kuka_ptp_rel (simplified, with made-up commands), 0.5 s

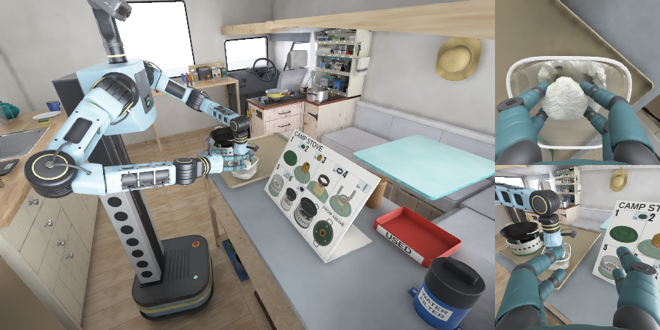R joints -52 56 19 128 134 -22 0, 401 -231 219, 68 68 -26, 71 -71 0, 74, tips 18 -27 131, 19 63 131, -19 63 131, -19 -27 131. L joints 55 3 -78 62 55 -82 108, 476 -23 48, 0 0 -100, -65 -76 0, 40, tips 19 10 131, 19 -46 131, -19 -46 131, -19 10 132. Torso joints 813. Base. Camera 348 -1009 637, 13 85 -51, 98 -19 -6

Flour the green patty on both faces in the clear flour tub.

R: PTP_REL {A1 -0.13, A2 0.12, A3 0.19, A4 0.12, A5 0.01, A6 0.07, A7 0.17}
R: GRIP(74.2)
L: PTP_REL {A1 0.20, A2 -1.39, A3 -2.00, A4 -3.67, A5 1.26, A6 2.50, A7 0.49}
L: GRIP(37.4)
SET_torso({t1 -0.9})
